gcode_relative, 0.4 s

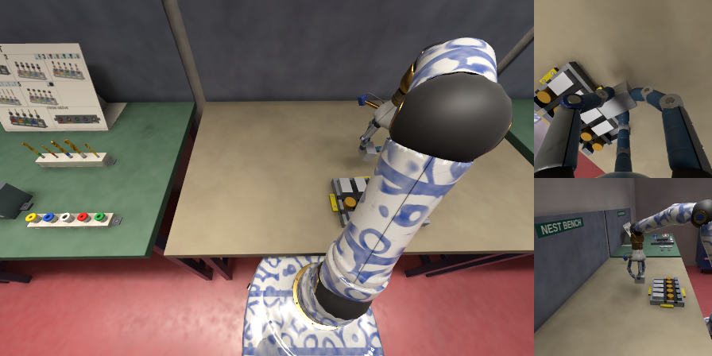R 457 -174 966, 1 14 -99, 44 -89 -12, 30, tips 0 -23 147, 18 10 145, -22 14 147. Base. Head 0 55. Camera 12 151 1417, 57 0 -82, 0 -100 0

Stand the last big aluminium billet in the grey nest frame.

G91 G1 X-64.6 Y-77.8 Z-7.0 A1.3 B0.9 C3.1 S15.2
